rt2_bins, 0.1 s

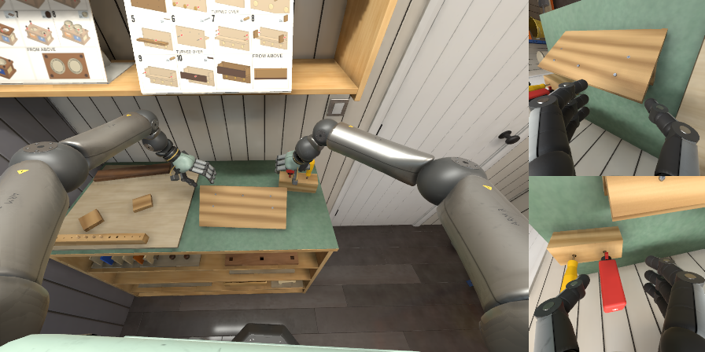R 725 -83 1062, 49 13 -86, -1 99 15, 81, tips 0 -50 145, 23 49 147, 0 49 147, -23 49 147. L 658 282 1040, 0 -51 -86, 0 86 -51, 83, tips 0 51 145, 23 -50 147, 0 -50 147, -23 -49 147. Base. Head 2 47. Camera 137 4 1642, 68 3 -73, 4 -100 0

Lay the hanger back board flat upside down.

0 124 131 128 136 138 132 86 128 128 128 128 128 128 128 128 128 128 128 128 128 128 128 128 128 128 85 128 128 128 128 128 128 128 128 128 128 128 128 128 128 128 128 128
